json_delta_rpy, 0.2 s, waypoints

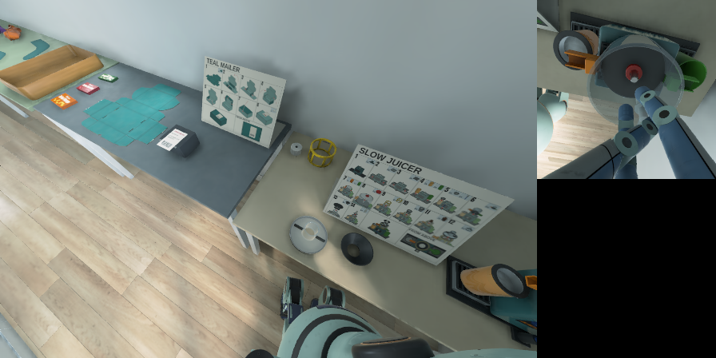R 195 -538 1055, 0 3 -100, -55 -84 -2, 30, tips 0 34 130, 13 13 155, -15 8 156. Base. Camera 42 225 1462, 52 12 -85, 23 -97 0

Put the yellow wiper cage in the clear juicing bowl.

{"arm": {"position": {"x": 27.7, "y": 17.8, "z": 8.0}, "rotation": {"roll": 0.0, "pitch": 0.0, "yaw": 0.5}, "thumb": {"thumb_x": 0.0, "thumb_y": 0.3, "thumb_z": -0.1}, "index": {"index_x": -0.2, "index_y": -0.1, "index_z": 0.0}, "middle": {"middle_x": -0.4, "middle_y": 0.2, "middle_z": -0.4}}, "base": {"forward": -0.1, "left": 0.0, "turn_left": 0.0}}
